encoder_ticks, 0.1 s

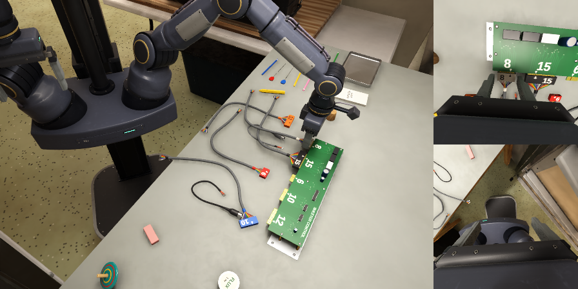R joints -56 3 -16 99 -14 91 41, 307 -94 334, 0 0 -100, 0 -100 0, 110. L joints 29 38 -25 73 2 57 -9, 417 584 51, 0 0 -100, 64 -77 0, 48. Torso joints 528. Camera 911 113 739, -62 21 -76, 32 95 0
1408,2087,1863,3172,1886,3085,2519,110,2378,2478,1760,2875,2074,2698,1949,48,528

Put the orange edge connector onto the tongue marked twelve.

1408,2087,1863,3172,1886,3085,2519,110,2372,2420,1747,2917,2062,2709,1946,66,528
